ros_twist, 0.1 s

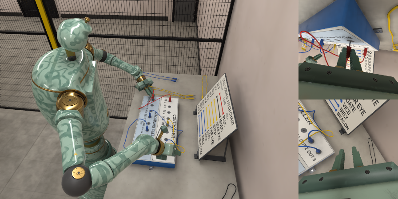R 479 -347 187, 68 18 -71, 66 -55 50, 22. L 438 194 85, 44 -76 -47, 87 50 0, 12. Base. Camera 309 -888 1024, 7 74 -67, 99 -12 -2

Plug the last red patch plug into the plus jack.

right_twist: {linear: {x: 0.000, y: 0.000, z: 0.000}, angular: {x: 0.00, y: 0.00, z: 0.00}}
right_gripper: {position: 0.022}
left_twist: {linear: {x: 0.001, y: -0.002, z: -0.026}, angular: {x: 0.00, y: 0.00, z: 0.00}}
left_gripper: {position: 0.000}
cmd_vel: {linear: {x: 0.000, y: 0.000}, angular: {z: 0.00}}
